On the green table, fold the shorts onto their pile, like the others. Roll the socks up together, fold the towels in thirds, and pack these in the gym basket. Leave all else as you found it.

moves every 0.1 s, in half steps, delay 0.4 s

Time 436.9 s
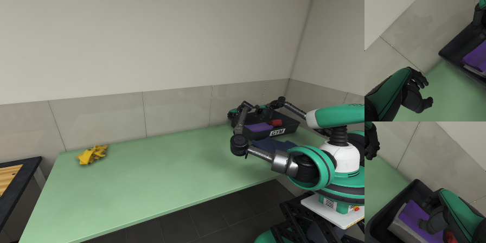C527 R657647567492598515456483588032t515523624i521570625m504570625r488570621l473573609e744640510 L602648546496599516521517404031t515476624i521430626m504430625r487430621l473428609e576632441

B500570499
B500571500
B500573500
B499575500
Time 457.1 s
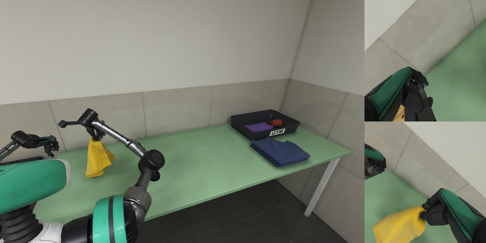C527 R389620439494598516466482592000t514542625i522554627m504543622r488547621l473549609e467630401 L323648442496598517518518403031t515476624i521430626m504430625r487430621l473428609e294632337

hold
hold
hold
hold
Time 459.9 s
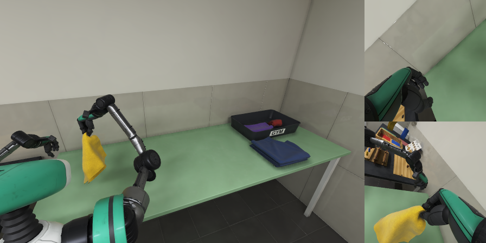C527 R384610431486599504404485522000t515542624i522555627m504543622r488547621l473549609e461630402 L323648442496598517518518403031t515476624i521430626m504430625r487430621l473428609e294632337

R500498498
R500498498500498500500
hold
hold
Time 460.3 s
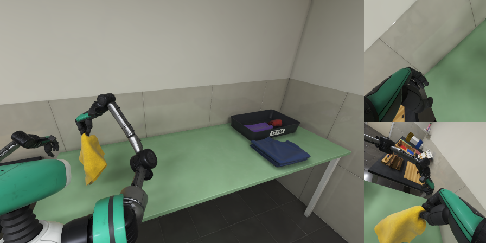C527 R383609430486599500401486502000t515542624i522555627m504543622r488547621l473549609e457629402 L323648442496598517518518403031t515476624i521430626m504430625r487430621l473428609e294632337

hold
B500498500
B500493500
B500486500
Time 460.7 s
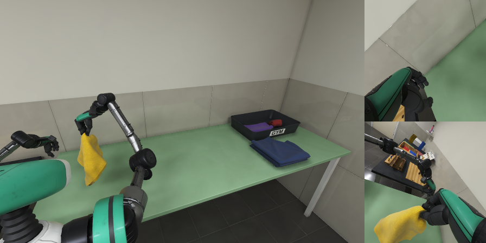C527 R383609430486599500401486500000t515543624i522555627m504543622r488547621l473549609e457628402 L323647442496598517518518403031t515476624i521430626m504430625r487430621l473428609e294632337

B500478500
B499470500
B499463500
B499457500
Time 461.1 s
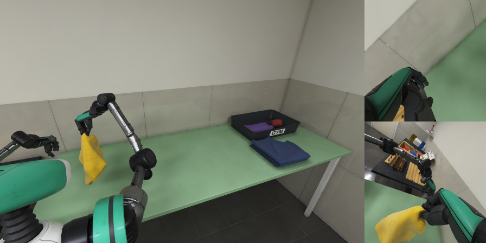C527 R384609430486599500401486500000t515542624i522555627m504543622r488547621l473549609e458628403 L323648443497598517518518403031t515476624i521430626m504430625r487430621l473428609e295632338

B500451500
B499445500
B499440500
B499436500
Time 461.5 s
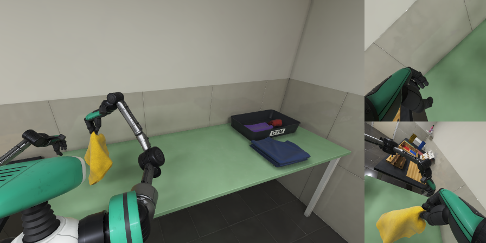C527 R395609434486599500401486500000t515542624i522555627m504543622r488547621l473549609e469628406 L334648446497598517518517403031t515476624i521430626m504430625r487430621l473428609e305632341

B499432500
B499430500
B499427500
B499426500
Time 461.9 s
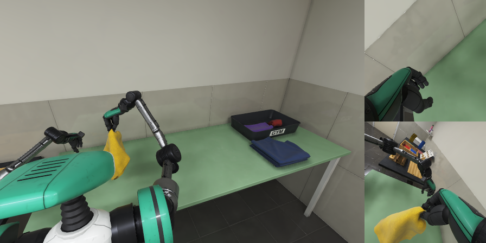C527 R415609441486599500401486500000t515542624i522555627m504543622r488547621l473549609e489628413 L354648453497598517518517403031t515476624i521430626m504430625r487430621l473428609e326632348

B499425500
B499426500
B499427500
B499429500
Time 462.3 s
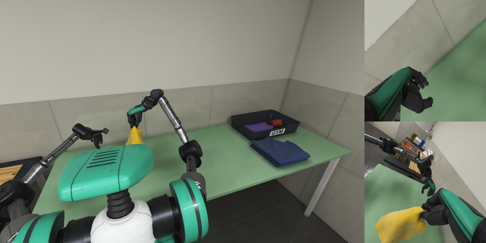C527 R442609450486599500401486500000t515542624i522555627m504543622r488547621l473549609e516628423 L381648463496598517518518403031t515476624i521430626m504430625r487430621l473428609e352632358

B499432500
B499436500
B499440500
B499444500
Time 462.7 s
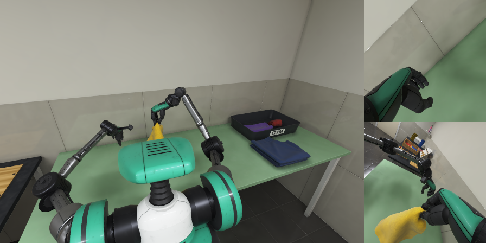C527 R470609460486599500401486500000t515542624i522555627m504543622r488547621l473549609e544628432 L410648473496598517518517403031t515476624i521430626m504430625r487430621l473428609e381632367

B499450500
B500456500
B500463500
B500469500
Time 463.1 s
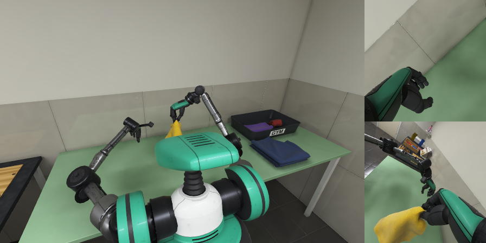C527 R495609469486599500401486500000t515542624i522555627m504543622r488547621l473549609e569628441 L435647481496598517518518403031t515476624i521430626m504430625r487430621l473428609e406632376

B499477500
B500484500
hold
hold
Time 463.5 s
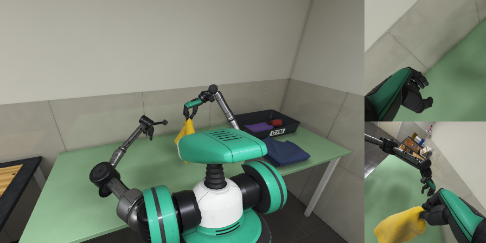C527 R513609475486599500401486500000t515543624i522555627m504543622r488547621l473549609e586628447 L452647487496598517518518403031t515476624i521430626m504430625r487430621l473428609e423632382

hold
hold
hold
hold
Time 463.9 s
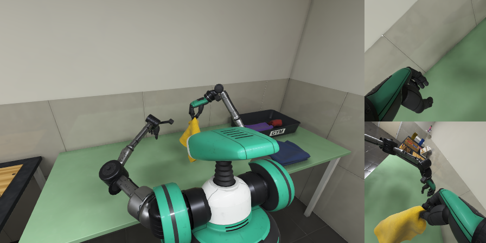C527 R520609477486599500401486500000t515543624i522555627m504543622r488547621l473549609e593628450 L459647490496598517518518403031t515476624i521430626m504430625r487430621l473428609e430632385

hold
hold
hold
hold
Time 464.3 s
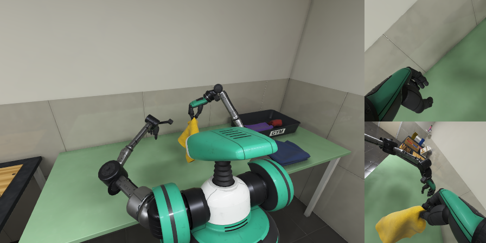C527 R519609477486599500401486500000t515542624i522555627m504543622r488547621l473549609e593628449 L459647490496598517518518403031t515476624i521430626m504430625r487430621l473428609e429632384

hold
hold
hold
hold
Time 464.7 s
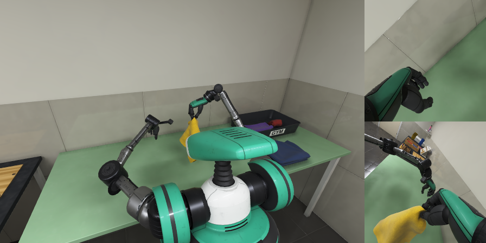C527 R519609477486599500401486500000t515542624i522555627m504543622r488547621l473549609e593628449 L458648490496598517518518403031t515476624i521430626m504430625r487430621l473428609e429632384

hold
hold
hold
hold
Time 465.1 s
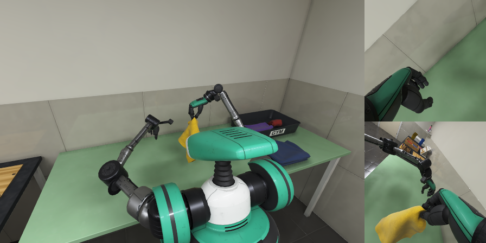C527 R519609477486599500401486500000t515542624i522555627m504543622r488547621l473549609e593628449 L459648490496598517518518403031t515476624i521430626m504430625r487430621l473428609e429632384

hold
hold
hold
hold
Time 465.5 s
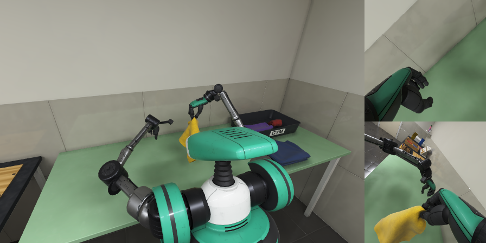C527 R519609477486599500401486500000t515542624i522555627m504543622r488547621l473549609e593628449 L459648490496598517518518403031t515476624i521430626m504430625r487430621l473428609e429632384

hold
hold
hold
hold
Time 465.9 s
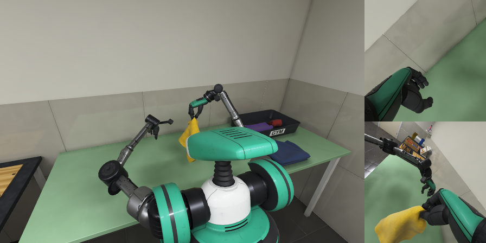C527 R519609477486599500401486500000t515542624i522555627m504543622r488547621l473549609e593628449 L459648490496598517518518403031t515476624i521430626m504430625r487430621l473428609e429632384

hold
hold
hold
hold
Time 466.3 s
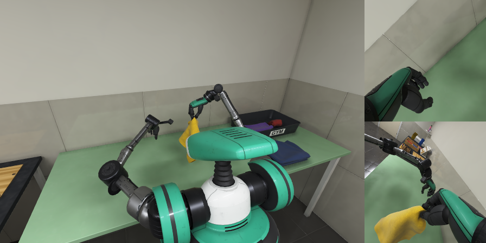C527 R519609477486599500401486500000t515542624i522555627m504543622r488547621l473549609e593628449 L459648490496598517518518403031t515476624i521430626m504430625r487430621l473428609e429632384

hold
hold
hold
hold
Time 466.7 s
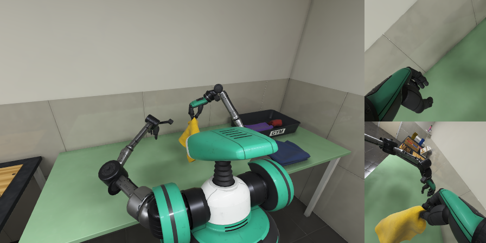C527 R519609477486599500401486500000t515542624i522555627m504543622r488547621l473549609e593628449 L459648490496598517518518403031t515476624i521430626m504430625r487430621l473428609e429632384

hold
hold
hold
hold
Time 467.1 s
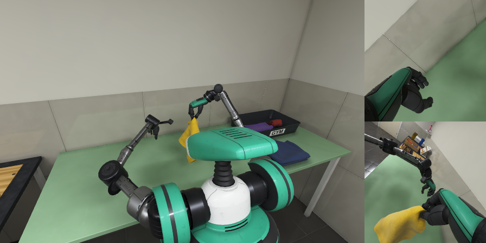C527 R519609477486599500401486500000t515542624i522555627m504543622r488547621l473549609e593628449 L459648490496598517518518403031t515476624i521430626m504430625r487430621l473428609e429632384

hold
hold
hold
hold
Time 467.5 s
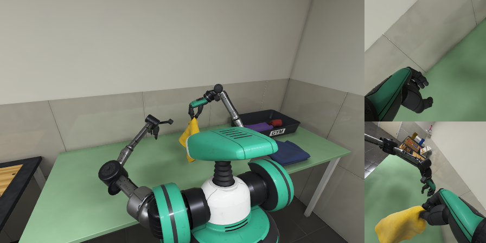C527 R519609477486599500401486500000t515542624i522555627m504543622r488547621l473549609e593628449 L459648490496598517518518403031t515476624i521430626m504430625r487430621l473428609e429632384

hold
hold
hold
L504496499501502494500t500506500i500494500m500494500r500494500l500494500
L510494498500506486500t500512500i500488500m500489500r500488500l500489500
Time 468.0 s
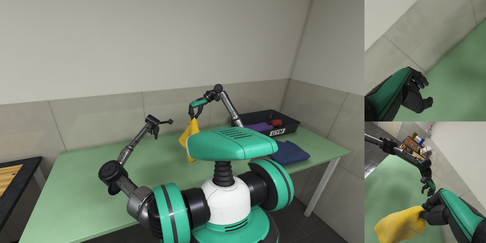C527 R519609477486599500401486500000t515542624i522555627m504543622r488547621l473549609e593628449 L459648490496598517518518403031t515476624i521430626m504430625r487430621l473428609e429632384

L517492497499510478500t500516500i500484500m500485500r500486500l500484500
L521490495500512474500t500517500i500483500m500483500r500484500l500485498
L523488495501514470500t500517500i500483500m500483500r500485500l500487496
L523490495501514468500t500514500i500488500m500487500r500488500l500492497
L523490497501514468500r500492500l499493497
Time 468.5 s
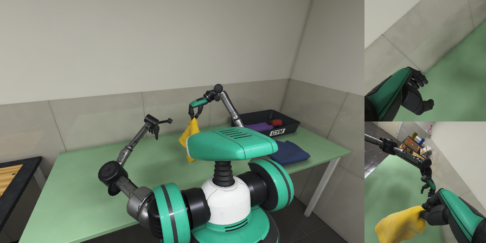C527 R519609477486599500401486500000t515542624i522555627m504543622r488547621l473549609e593628449 L460647489503598517517516403048t515485624i521421626m504421625r487421621l472419610e429633384

L525492496501514468500m500497500l500496498
L527490496501514468500i500499500r500498500
L527492494499514467500
L537492494497516469500
